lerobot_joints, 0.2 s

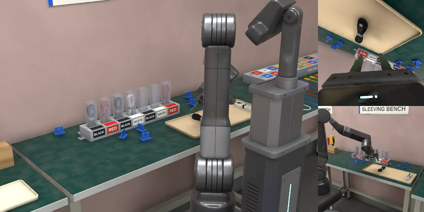R joints 44 17 95 43 45 79, 446 -294 97, 67 2 -74, -40 86 -33, 48. Torso joints 227. Base. Camera -789 907 739, 73 -59 -35, -63 -77 -1
{"j1.pos": 44.5, "j2.pos": 16.9, "j3.pos": 94.7, "j4.pos": 43.4, "j5.pos": 45.2, "j6.pos": 78.8, "grip.pos": 43, "t1.pos": 227.0, "forward.pos": 0.0, "left.pos": 0.0, "turn_left.pos": 0.0}

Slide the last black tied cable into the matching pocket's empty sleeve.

{"j1.pos": 49.9, "j2.pos": 19.6, "j3.pos": 94.1, "j4.pos": 48.2, "j5.pos": 45.8, "j6.pos": 87.9, "grip.pos": 43, "t1.pos": 227.0, "forward.pos": 0.0, "left.pos": 0.0, "turn_left.pos": 0.0}
